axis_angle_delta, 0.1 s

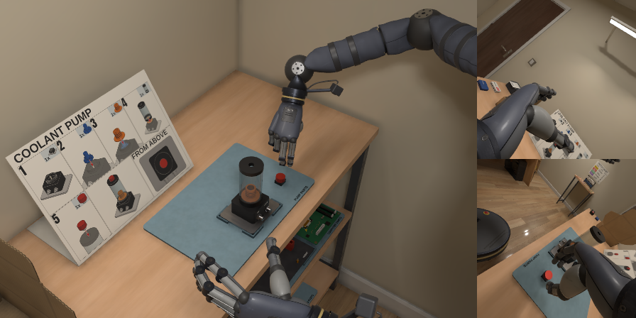R 520 -338 946, 0 1 -100, 8 100 1, 38, tips 15 20 124, 24 73 125, 6 73 125, -10 40 66, -22 39 59. L 532 206 1227, 60 -79 11, -77 -61 -19, 96, tips 15 12 123, 21 -106 124, 4 -106 125, -13 -107 122, -28 -104 102. Camera 426 673 1860, 16 -72 -68, -97 -23 0

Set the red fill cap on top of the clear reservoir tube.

right position: -0.1 -0.3 -2.1; rotation: -0.14 -0.03 0.99 3.5; gripper: 3.8; thumb: 0.0 0.0 0.0; index: 0.0 0.0 0.1; middle: 0.0 0.0 0.0; ring: 0.0 0.0 0.0; little: 0.0 0.0 0.0
left position: 0.0 0.0 0.0
